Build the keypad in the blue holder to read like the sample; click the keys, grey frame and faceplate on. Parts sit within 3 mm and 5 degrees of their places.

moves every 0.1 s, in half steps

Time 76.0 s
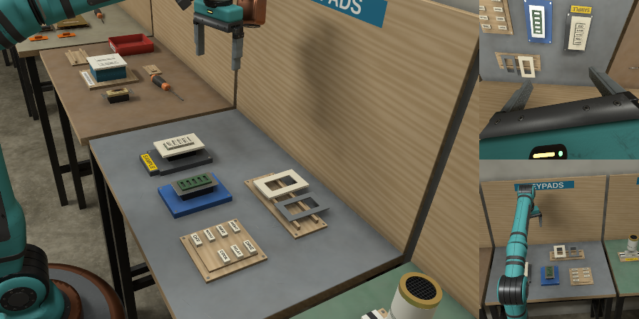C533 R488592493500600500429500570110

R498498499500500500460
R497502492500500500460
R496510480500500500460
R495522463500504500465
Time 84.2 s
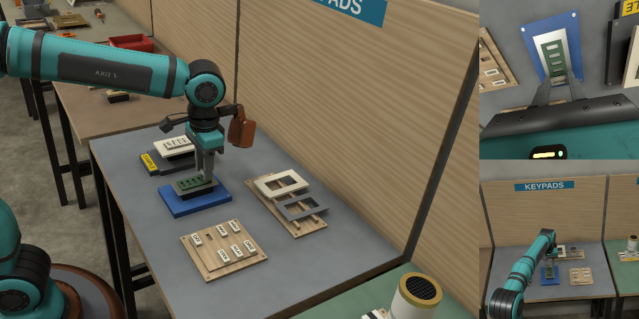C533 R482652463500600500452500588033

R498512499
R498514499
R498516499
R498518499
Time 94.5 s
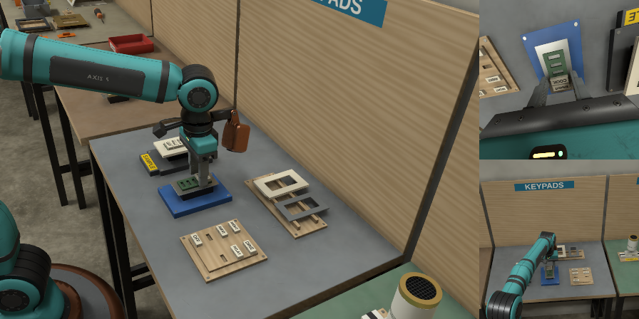C533 R478654462500600500453500588045

hold
R498496499
R497486497
R501476489
R511472466
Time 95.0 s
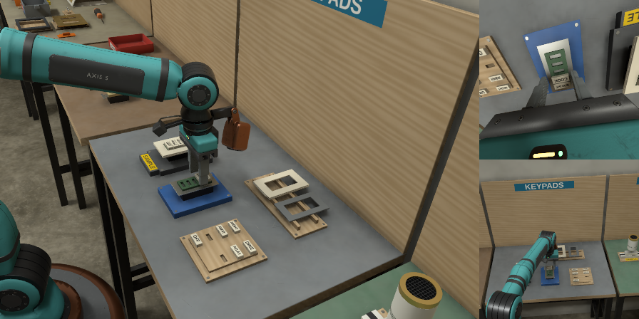C533 R479652461500600500453500588045

R524476438
R537486409
R546496391
R549502379
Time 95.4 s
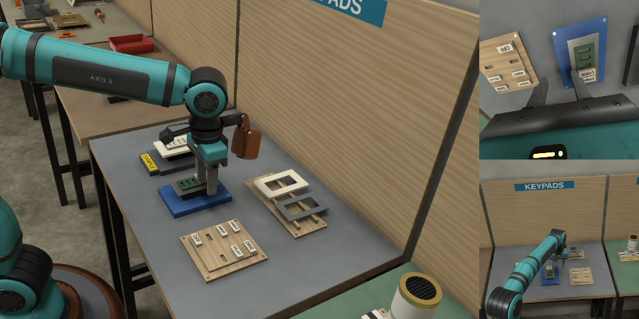C533 R485650446500600501453499588045

R551504374
R552506372
R551506374
R548506381
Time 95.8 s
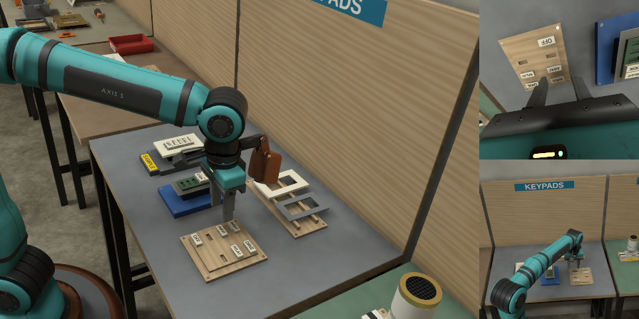C533 R494651426500600501453499588045

R543508392
R534512412
R525518432
R515520458
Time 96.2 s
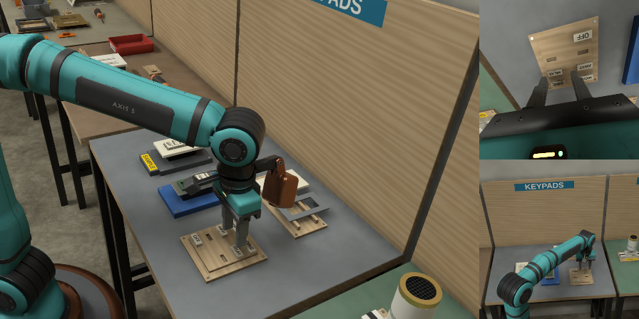C533 R500654411500600501453499588045

R505520480
R501516494
R498512499
hold
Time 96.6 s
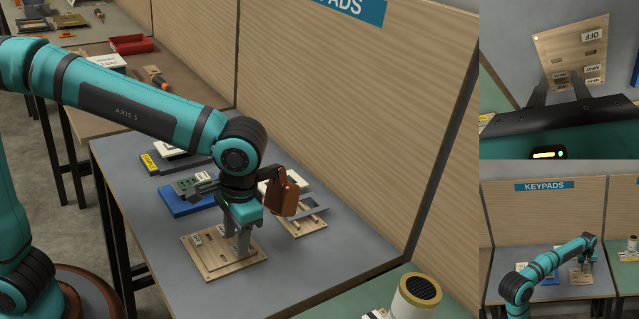C533 R501657410500600500453500588045

hold
hold
hold
R497508501
R496518500
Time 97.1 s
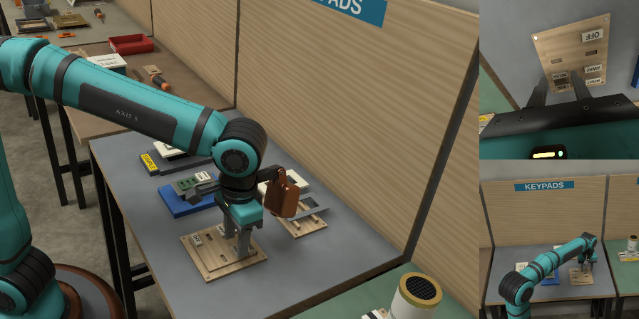C533 R501658410500600500453500588045

R496524500
R496524500
R497518501
R498510499
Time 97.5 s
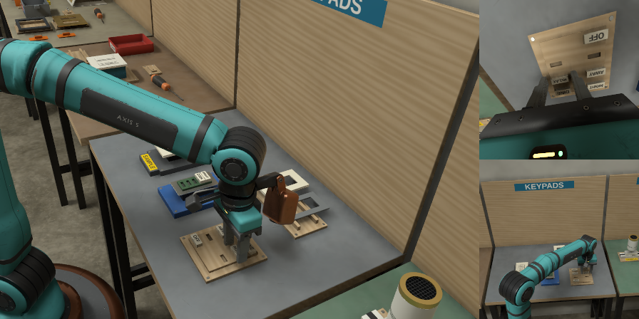C533 R501662410500600500453500588045

R498504499
hold
R497498501500500500478
hold
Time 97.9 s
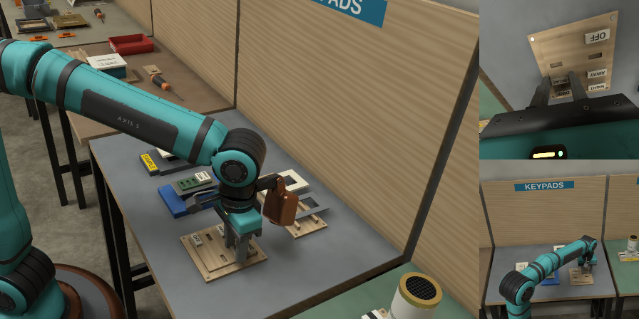C533 R501663410500600500453500588033

hold
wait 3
R498484499
R498468499
R497444503
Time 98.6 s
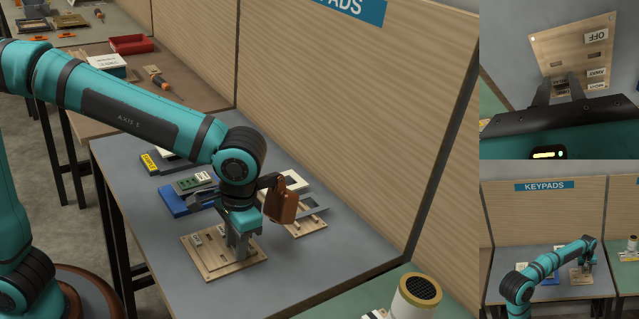C533 R501661410500600500453500588033

R490428513
R477424540
R464432569
R450454594
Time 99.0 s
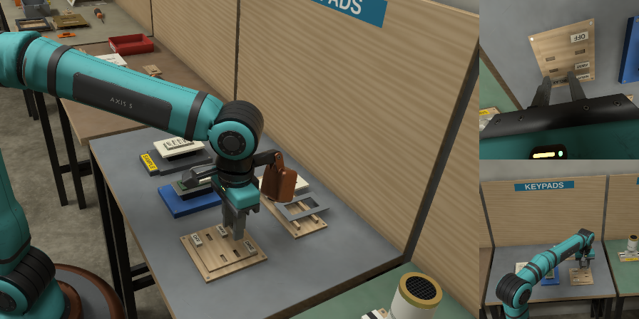C533 R498650415500600500453500588033

R442474608
R439490613
R440494616
R440498616
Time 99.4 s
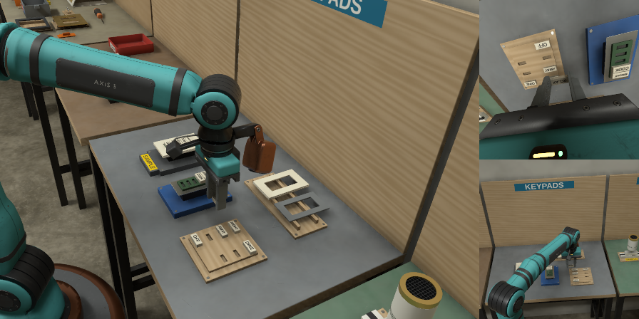C533 R489647433500600499452501588033

R440498616
R444500608
R448500599
R456506581
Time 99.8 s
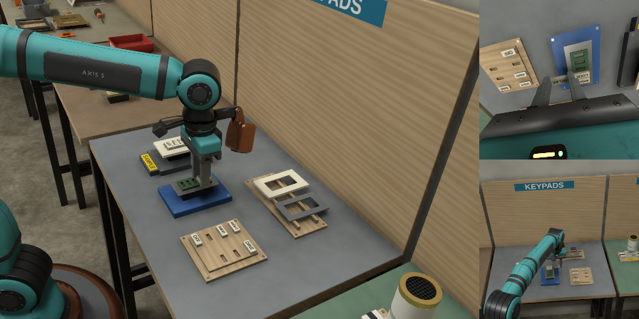C533 R480647451500600499452501588033

R466508564
R477514540
R489518519
R495516506
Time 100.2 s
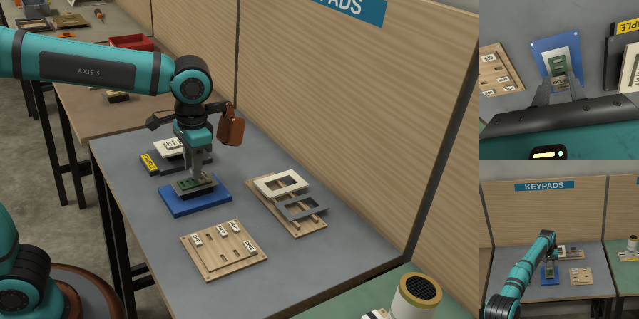C533 R475649460500600500453500588033

R497510501
R498504499
hold
hold
hold
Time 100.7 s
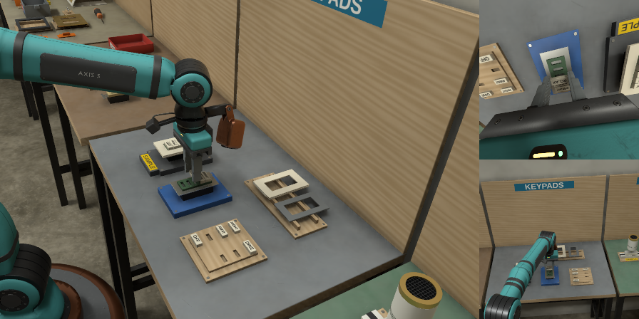C533 R475651460500600500453500588033

hold
R498504499
R496510498
R498512499
R498512499
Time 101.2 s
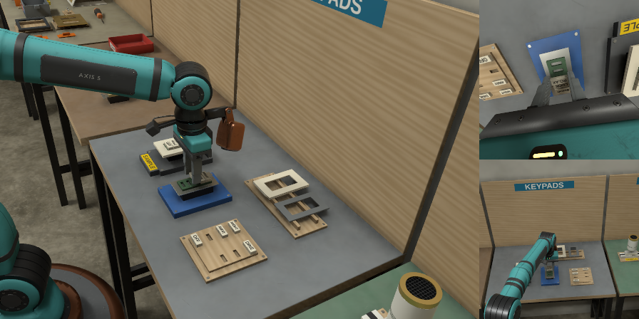C533 R475652460500600500453500588033

R498512499
R497514501
R498516499
R498516499
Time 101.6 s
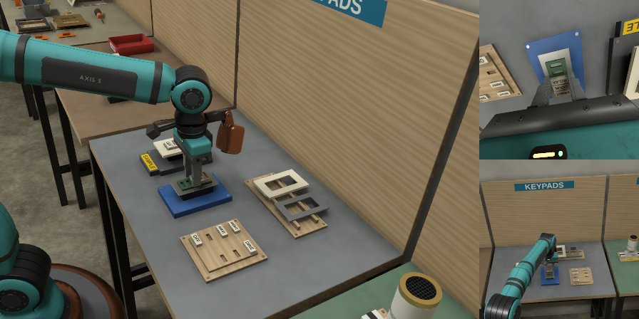C533 R475654460500600500453500588033

R498518499
R498520499
R498514499
R498508499500500500500
R498502499
R498496499
hold
R498494499
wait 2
R498496499
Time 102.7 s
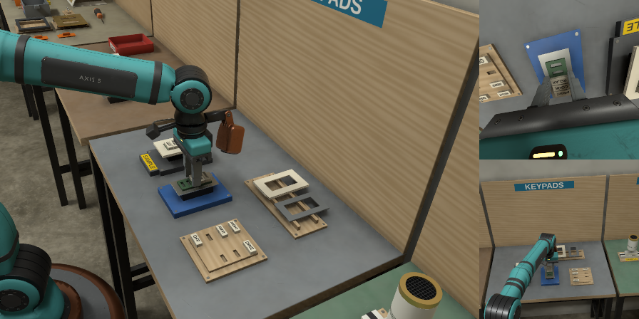C533 R475654460500600500453500588033

R498498499500500500512
hold
hold
hold
R498496499
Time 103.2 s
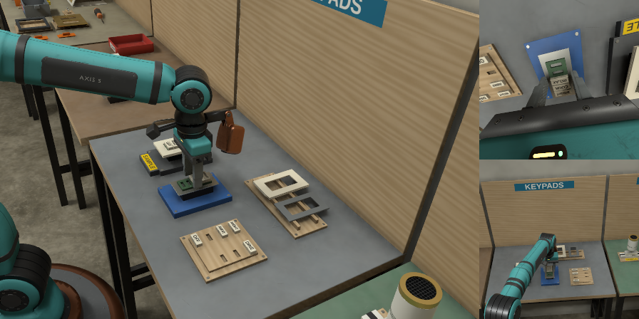C533 R475654460500600500453500588045

R499486497
R503476493
R516474474
R532478453
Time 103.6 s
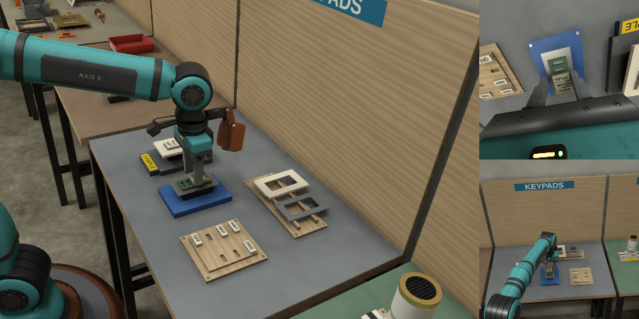C533 R476651459500600500453500588045

R551488431
R563496415
R569502406
R569508402
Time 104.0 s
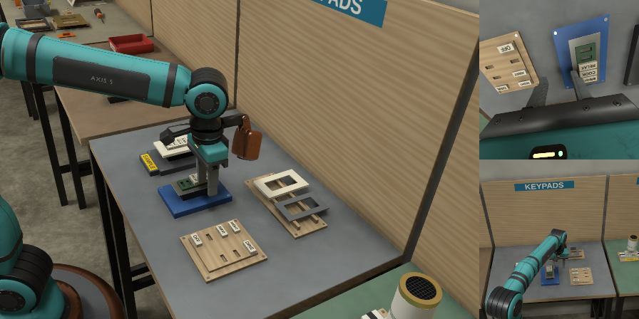C533 R486650446500600501453499588045

R565510407
R558512417
R548516434
R536518450
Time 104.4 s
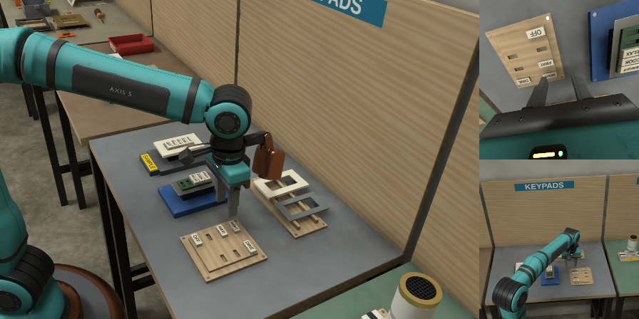C533 R496653432500600501453499588045

R520520470
R508520484
R500516496
R498510499
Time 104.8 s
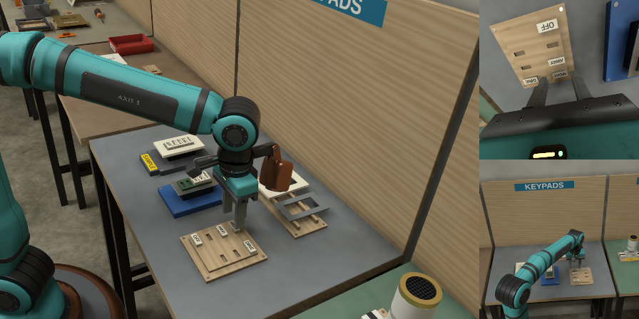C533 R499656428500600500453500588045

hold
hold
R497498501
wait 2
R497508501
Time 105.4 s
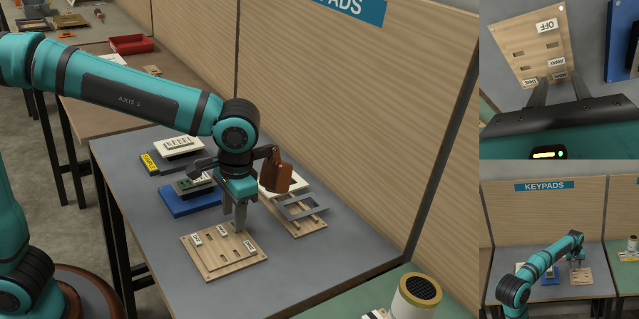C533 R499657428500600500453500588045

R497518501
R497524501
R497524501
R496518500
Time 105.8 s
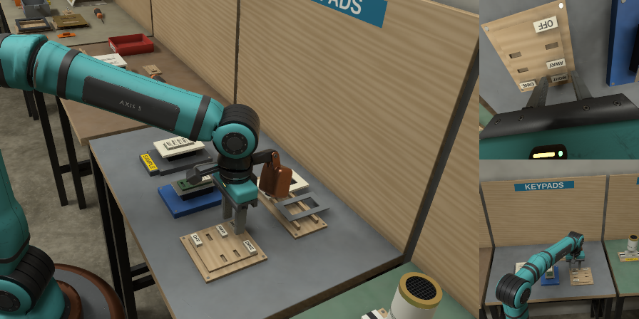C533 R499660428500600500453500588045

R496510500
R498504499
hold
hold
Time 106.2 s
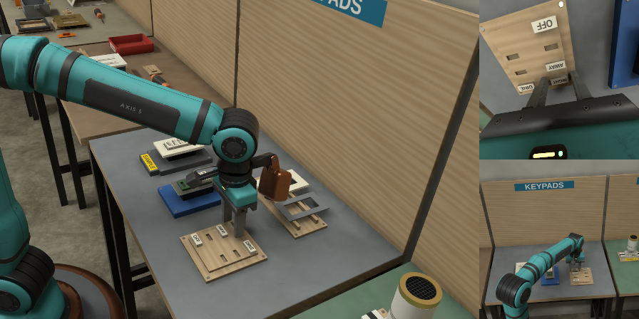C533 R499663428500600500453500588045

R497498501500500500478
hold
hold
hold
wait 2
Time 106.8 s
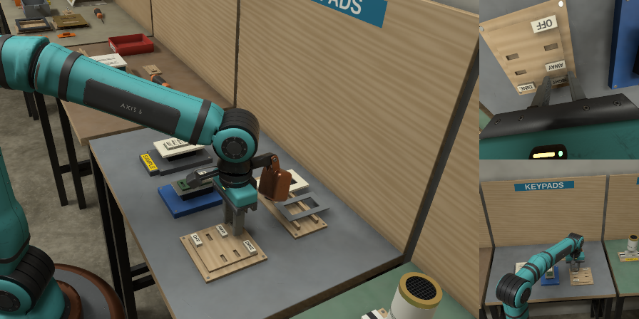C533 R499663429500600500453500588033

R498482499
R498464499
R491438505
R483422514
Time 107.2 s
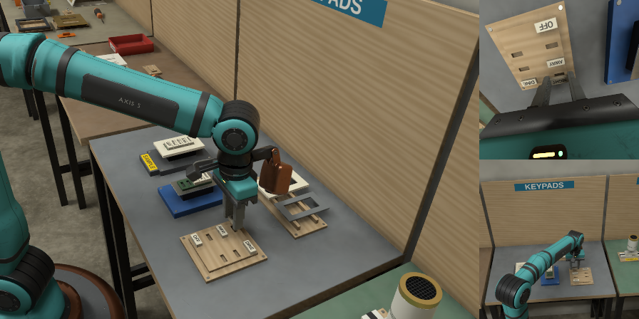C533 R499657429500600500453500588033

R458424543
R435436569
R414458592
R405478602
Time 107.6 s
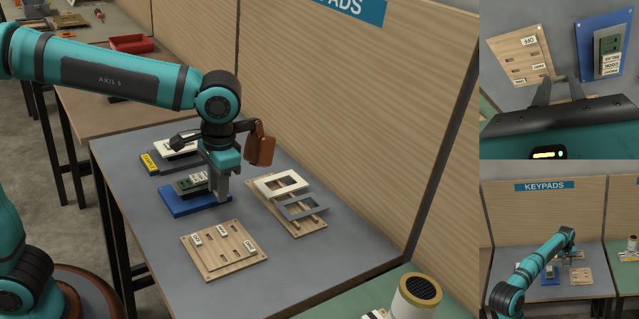C533 R491647438500600500453500588033

R408492599
R416500591
R430504576
R444508560
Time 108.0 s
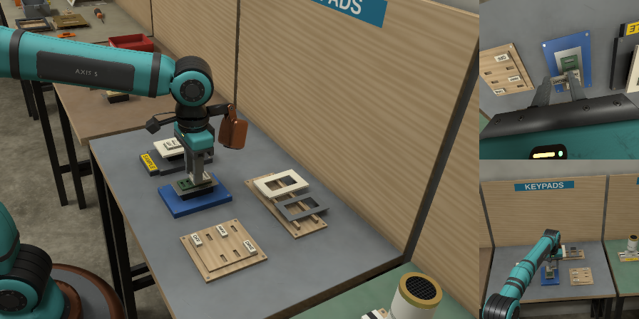C533 R475647455500600499453501588033

R463516538
R480518519
R492516507
R497512501
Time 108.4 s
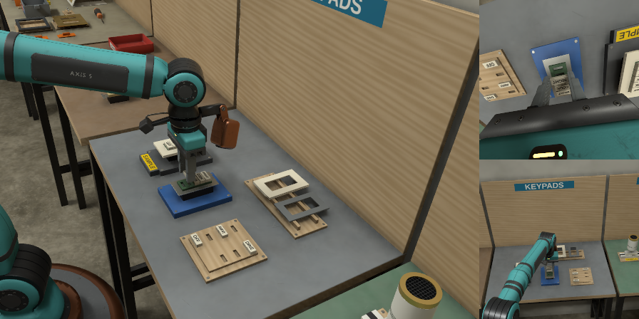C533 R472650458500600500453500588033

hold
hold
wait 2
R498504499
R498508499
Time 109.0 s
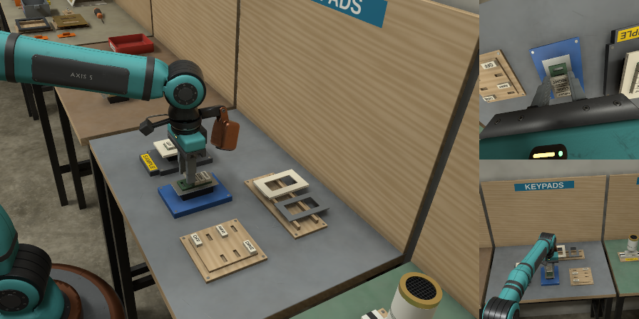C533 R472651458500600500453500588033

R498512499
R498512499
R498512499
R498514499
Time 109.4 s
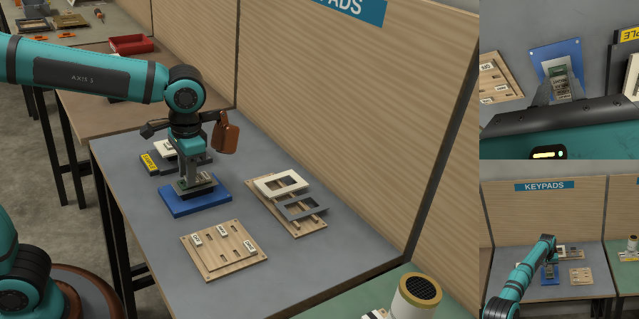C533 R472653458500600500453500588033

R498516499
R498518499
R498518499
R498520499
R498514499
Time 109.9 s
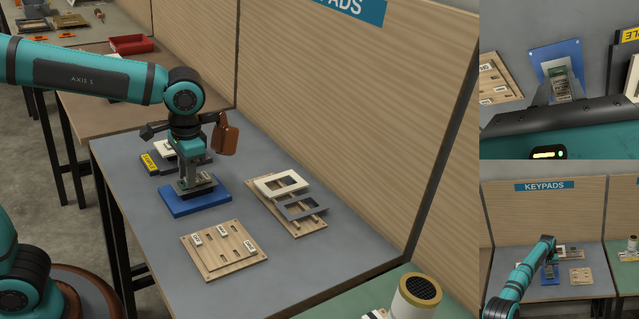C533 R472654458500600500453500588033

R498508499
R498500499
R498496499
R498494499
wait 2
R498496499
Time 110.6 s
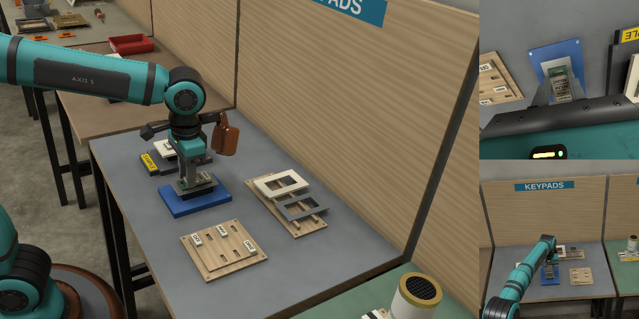C533 R472654458500600500453500588033

R498498499501500498512
hold
hold
hold
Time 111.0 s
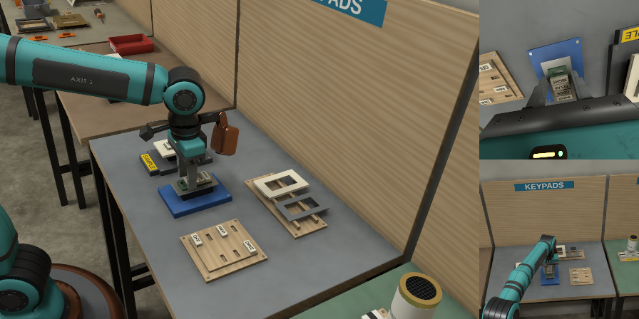C533 R472654458501600500453500588045

R498496499
R499486497
R500476491
R504474467
R508478440
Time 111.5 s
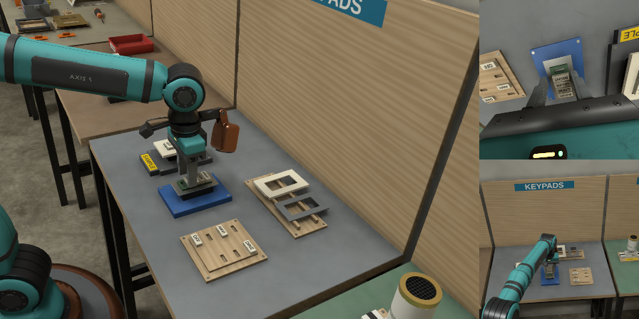C533 R472652457501600500453500588045

R513488409
R517496391
R518504379
R519506377497498501500
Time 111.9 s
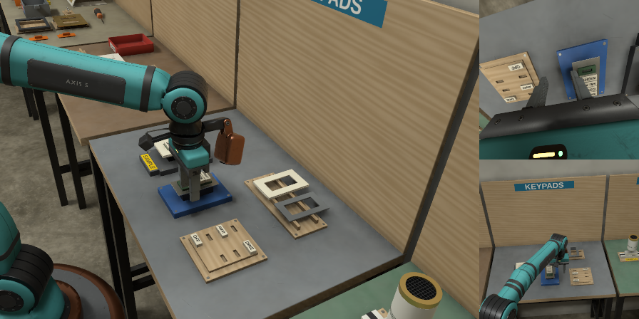C533 R475651441500600501453499588045

R518510383
R515512395
R513516414498500499500
R508518433
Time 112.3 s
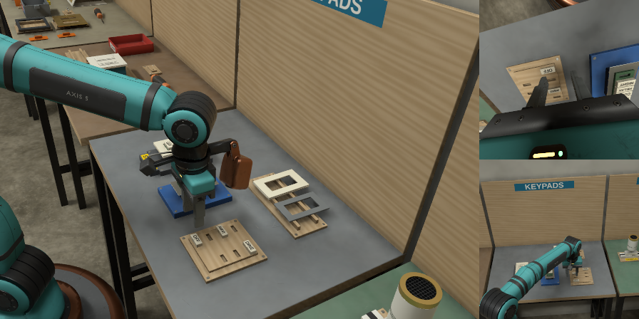C533 R478652425500600501452499588045

R505520460
R500522480
R499516493
R496510498
